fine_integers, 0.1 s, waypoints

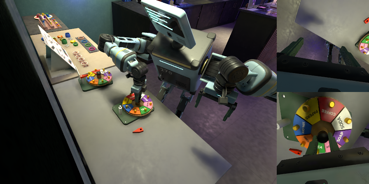R 432 -67 83, 0 0 -100, -99 -17 0, 30. L 457 329 266, 0 0 -100, 0 -100 0, 110. Base. Camera 1009 329 740, -62 -43 -65, -60 80 5
43161,-6666,8311,-23997,20252,44,3029,45667,32884,26552,31412,14,6,11000,0,0,0

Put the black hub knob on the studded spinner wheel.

43384,-6760,8132,-24010,20258,40,4030,45730,32906,26536,31415,12,-1,11000,-2,32,-3
